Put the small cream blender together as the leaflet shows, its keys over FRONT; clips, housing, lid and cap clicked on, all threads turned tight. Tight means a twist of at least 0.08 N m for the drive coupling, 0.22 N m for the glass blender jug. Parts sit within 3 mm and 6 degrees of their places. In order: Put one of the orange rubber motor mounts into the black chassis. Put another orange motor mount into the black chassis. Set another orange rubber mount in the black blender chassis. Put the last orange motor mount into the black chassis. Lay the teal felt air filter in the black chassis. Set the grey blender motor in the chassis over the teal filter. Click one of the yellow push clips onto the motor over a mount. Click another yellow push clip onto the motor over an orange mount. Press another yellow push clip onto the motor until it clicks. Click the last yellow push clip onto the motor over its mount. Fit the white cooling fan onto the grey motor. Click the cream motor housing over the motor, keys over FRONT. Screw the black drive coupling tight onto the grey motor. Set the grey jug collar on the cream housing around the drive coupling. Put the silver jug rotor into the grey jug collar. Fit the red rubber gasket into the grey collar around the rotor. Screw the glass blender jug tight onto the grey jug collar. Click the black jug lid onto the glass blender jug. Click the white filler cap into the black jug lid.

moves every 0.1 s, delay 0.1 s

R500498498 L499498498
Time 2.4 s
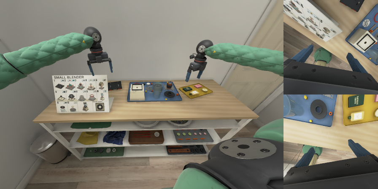C538 R595588407500600500590500543110e676539309 L433573399500600500590500543110e353544303

B503498503
B509495509
B517490516
L499502502 B523487522
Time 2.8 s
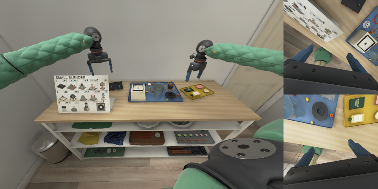C538 R595588408500600500590500543110e676539309 L432572400500600500590500543110e353544305

R499501502 B526486525
B525486525
B520489519
B513493513
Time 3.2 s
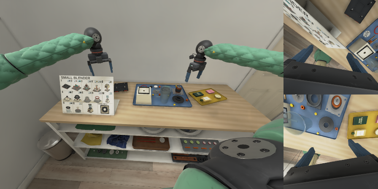C538 R595589407500600499590501543110e676540305 L433574399500600499590500543110e354544302

hold
hold
hold
hold
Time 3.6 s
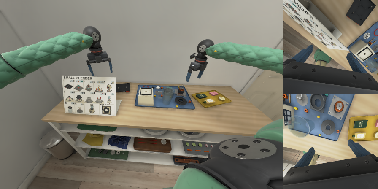C538 R595588406500600500590500543110e676537308 L433572398500600500590500543110e353544303

hold
hold
hold
hold
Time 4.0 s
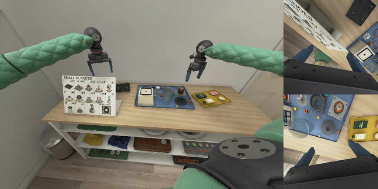C538 R595589408500600499590500543110e675539309 L433573399500600499590500543110e353544303

hold
hold
hold
hold
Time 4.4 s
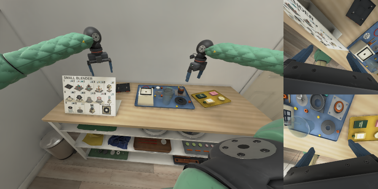C538 R595588407500600500590500543110e676539309 L433572399500600500590500543110e353544303

R499500499
R499500498500501500500
R498500498
R498501498500502501500e498516509
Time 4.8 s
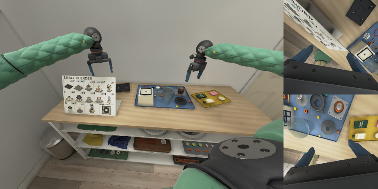C538 R595589407500600499591500542110e676539309 L433573399500600500590500543110e353544303

R497502499500502501500
R496503500500503501500
R496504500499503501500e496517513
R495505500499503501500e497520512
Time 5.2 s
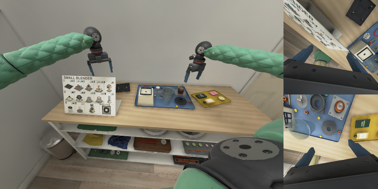C538 R594591408498600499592502539110e675541310 L433573399500600500590500543110e353544303

R493504500500504502500e497519511
R492505500500504502500e496518512
R492505500499504501500e495518514
R491506501499504501500e494518516
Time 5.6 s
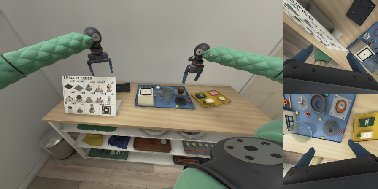C538 R591594408496600498594505534110e675546312 L433573399500600500590500543110e353544303

R489506501499504502500e494518516
R488506502499505502500
R487505502499505501500
R485506502499505501500
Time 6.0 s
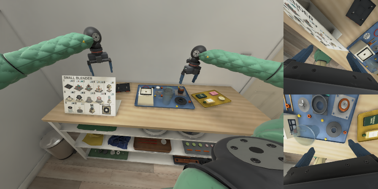C538 R586597410493600497596507527110e674550315 L433573399500600500590500543110e353544303

R484505502499505501500
R484504502499504501500
R483503503500504501500e490514520
R482502503500505500500
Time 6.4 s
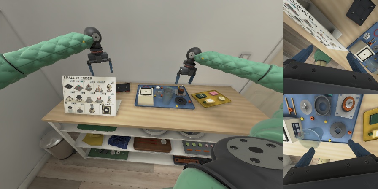C538 R580600411492600495597509521110e671555320 L433573399500600500590500543110e353544303

R482502503499505500500
R481502503499504500500
R481500503500504500500e488501520 Le507502505
R481499503500504499500e488495519 Le506502504
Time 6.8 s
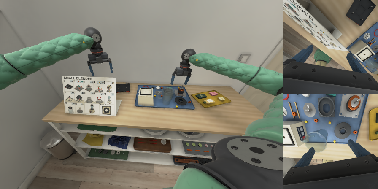C538 R572602413491599495599509514110e668560326 L433573399500600500590500543110e353544303

R480497503500505499500e486494521
R475496504500506499500e484495526
R473493506501507498500e482494527
R474496506501507498500e482495527
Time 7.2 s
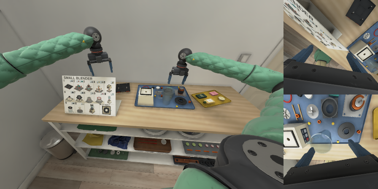C538 R567602414492600495599509510110e665559331 L433573399500600500590500543110e353543303

R477494505501506498500e483494524
R484494503500504498500e486494518 Le505501504
R488495501500503498500e487495515 Le507506507
R489493501501503499500e488496514
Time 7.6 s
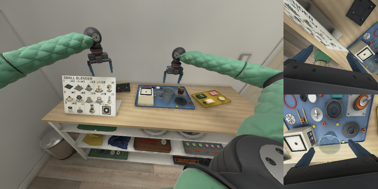C538 R559600417495600496600505502110e660555338 L433573399500600500590500543110e354542302

R488493502501503499500e488494514
R489494502501503498500e488493514
R490494501501503498500e489494513
R491494501501503498500e488494513
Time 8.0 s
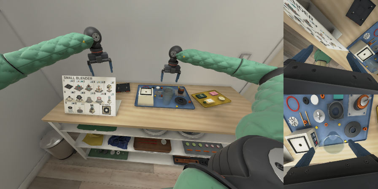C538 R554598418497600498600503498110e656553342 L433573399500600500590500543110e354544303

R493495501501502498500e489494512
R495494501501502499500e492495509
R496494500501502499500e493496508
R496496500501502499500e493496508
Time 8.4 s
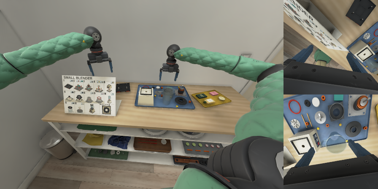C538 R552597419499600499600501494110e654550344 L433573399500600500590500543110e354544303

R496496500e493497508
Re492497508
R498497499
hold
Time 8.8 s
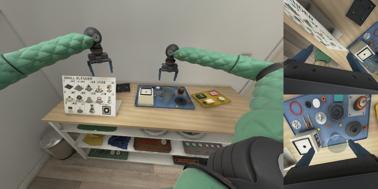C538 R550596419500600499600500493110e653549345 L433573399500600500590500543110e354544303

R499497498501501500500
hold
hold
hold
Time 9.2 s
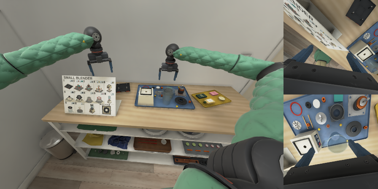C538 R550596419500600500600500492110e653549345 L433573398500600500590500543110e354544303

hold
hold
R499497498
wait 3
R500505508500504500500
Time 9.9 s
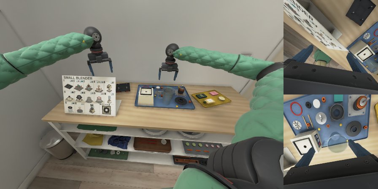C538 R550595419500600500600500492110e653548345 L433573398500600500590500543110e354544303

R502513520500510500500
R503522535500516499500
R504528545500520500460
R504533551500522500460
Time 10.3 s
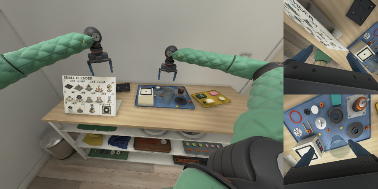C538 R551601428500600500598500479110e650549349 L433573399500600500590500543110e354544303

R506535553501524500460e470505528
R506534552501524499460e467504529
R506534551501524499464
R504539543501520500500
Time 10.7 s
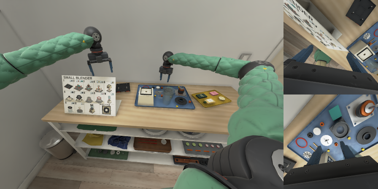C538 R553616450500600499585499447049e640551358 L433573398500600500590500543110e354544302

R503543533501515500500
R502540518501509500500
R501531505
R500516499
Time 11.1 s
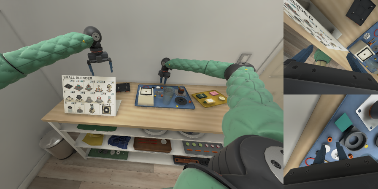C538 R555634465500600499571499429034e631556365 L433572398500600500590500543110e354544302

hold
R499498498
hold
R500500498
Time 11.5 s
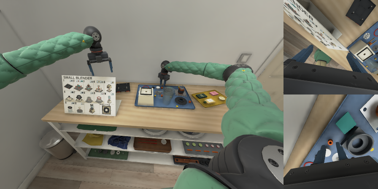C538 R555638465500600500570500429034e631558365 L433572398500600500590500543110e354544302

R499509499
R499518499
R499520499
R500517499e488505507
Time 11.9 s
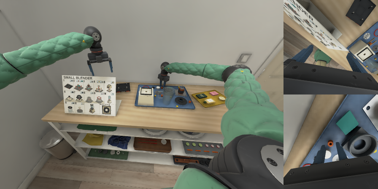C538 R555643465500600499570499429034e630559366 L433572398500600500590500543110e354544302

R500509498e489504507
hold
hold
hold
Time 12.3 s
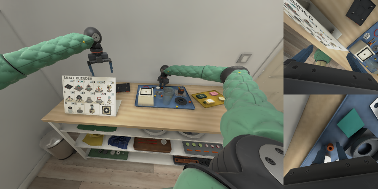C538 R555648465500600500570500429034e629560366 L433573398500600500590500543110e354544302

R500498499
R500499499500500500481
hold
hold
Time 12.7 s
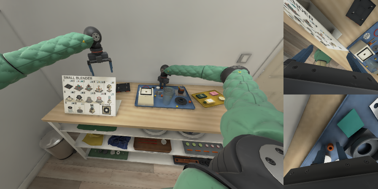C538 R555648465500600500570500429028e629560366 L433573398500600500590500543110e354544302

hold
hold
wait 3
R499484499
R498468499
